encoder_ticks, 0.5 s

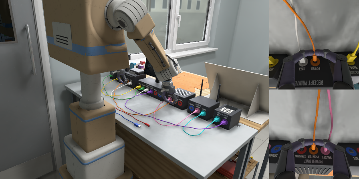R joints 36 7 -45 61 -46 -63 -6, 465 -141 837, 28 0 -96, 0 100 0, 1, tips 0 -10 130, 0 8 131. L joints 19 13 2 70 -39 -69 -55, 463 333 833, 27 -1 -96, 1 100 0, 1, tips 0 9 129, 0 -8 130. Torso joints 644. Base. Camera -468 -875 1373, 61 70 -36, 76 -65 2
2462,2133,1542,2741,1528,1329,1976,1,0,-10,130,0,8,131,2269,2194,2067,2841,1601,1261,1418,1,0,9,129,0,-8,130,644,0,0,2048

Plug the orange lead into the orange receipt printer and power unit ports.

2490,2117,1527,2674,1559,1364,1946,0,0,-6,128,0,2,128,2304,2196,2047,2791,1622,1276,1406,0,0,5,127,0,0,125,644,0,0,2048
